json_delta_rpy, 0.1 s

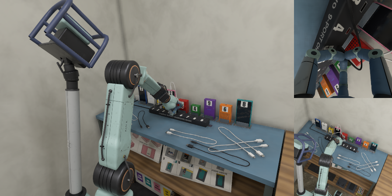R 570 90 56, 70 -2 -72, 72 2 70, 1, tips 0 -4 129, 9 7 131, -9 6 131. Base. Camera -293 -459 527, 69 64 -34, 65 -75 -11

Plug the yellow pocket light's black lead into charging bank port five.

{"arm": {"position": {"x": -0.6, "y": 0.0, "z": 3.6}, "grip": 0.00}}
